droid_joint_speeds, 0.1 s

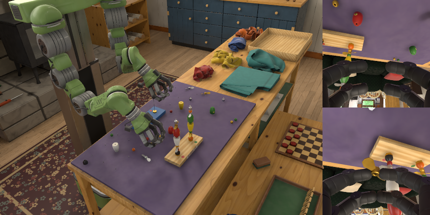R joints 7 0 41 82 52 -107 -80, 638 -195 931, 58 23 -78, -37 93 -1, 8, tips 18 -13 131, 18 11 131, -18 7 130, -18 -7 130. L joints -37 -25 72 80 8 -117 -12, 521 33 988, 66 16 -74, -24 97 0, 24, tips 18 20 131, 18 -20 131, -18 -19 130, -18 19 130. Torso joints 668. Base. Camera 1180 -847 1679, -52 64 -57, 81 59 -7

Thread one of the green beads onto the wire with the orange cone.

[-0.46, -0.71, 0.58, 0.65, -0.10, -0.58, 0.96, 1.00, 0.000, 0.000, 0.000, 0.000, 0.000, 0.000, 0.000, 0.000, 0.000, 0.000, 0.000, 0.000, 0.62, 0.42, -0.23, -0.41, -0.09, 0.31, -0.07, 0.81, 0.000, 0.000, 0.000, 0.000, 0.000, 0.000, 0.000, 0.000, 0.000, 0.000, 0.000, 0.000, 0.000, 0.000, 0.000, 0.00]
